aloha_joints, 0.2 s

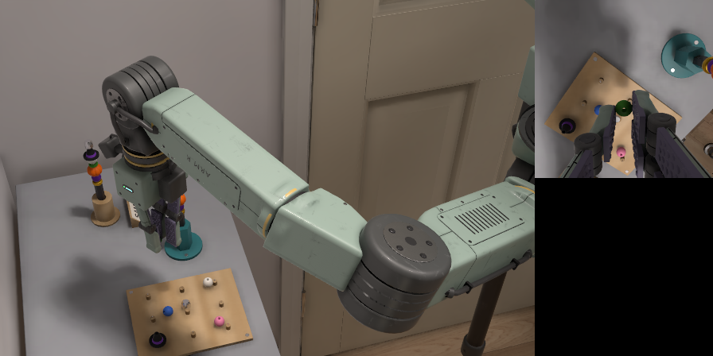R joints -19 107 81 90 73 99 -7, 695 -251 119, 1 0 -100, -92 -39 0, 13. Torso joints 571. Base. Camera 930 478 914, -36 -64 -68, -87 49 0
[-0.335, 1.864, 1.406, 1.571, 1.278, 1.724, -0.117, 0.11, 0.571, 0.000, 0.000, 0.000]

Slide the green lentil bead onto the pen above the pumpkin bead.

[-0.290, 1.932, 1.354, 1.537, 1.213, 1.782, -0.147, 0.07, 0.571, 0.000, 0.000, 0.000]
